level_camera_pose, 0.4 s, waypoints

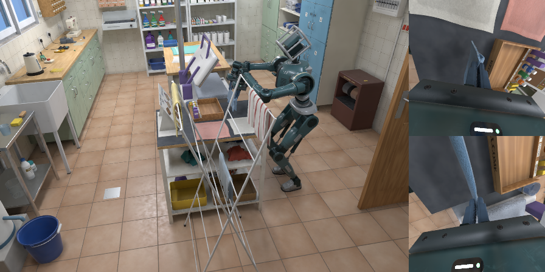R 182 976 2347, -25 97 -3, -96 -26 -12, 6. L 212 975 2156, -26 96 -4, -95 -27 -14, 4. Base. Camera 1134, -2 52 85, 100 4 0
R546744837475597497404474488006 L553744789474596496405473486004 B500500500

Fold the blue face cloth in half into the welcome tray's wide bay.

R541735836465594496407465487008 L549735788464593494408463486000
